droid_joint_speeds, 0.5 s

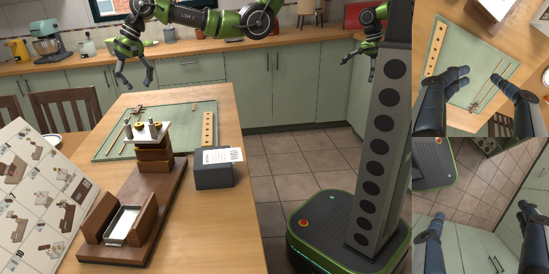R joints 2 -53 126 0 -89 1, 151 -223 954, 42 -2 -91, 91 -4 42, 126, tips 0 -75 146, 12 74 147, -12 74 147. L joints 53 27 83 -13 -73 -161, 423 720 1118, -1 -1 -100, 30 95 -1, 36, tips 0 27 145, 12 -27 147, -12 -27 146. Torso joints 835. Base. Camera -450 1103 1386, 72 -52 -47, -63 -77 -11

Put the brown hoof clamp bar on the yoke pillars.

[-0.01, 0.00, 0.00, 0.00, 0.00, 0.01, 0.00, 0.000, 0.000, 0.000, 0.000, 0.000, 0.000, 0.000, 0.000, 0.000, -0.40, -0.03, 0.01, 0.09, 0.08, -0.15, 0.71, 0.000, 0.000, 0.000, 0.000, 0.000, 0.000, 0.000, 0.000, 0.000, 0.000, 0.000, 0.000, 0.000]
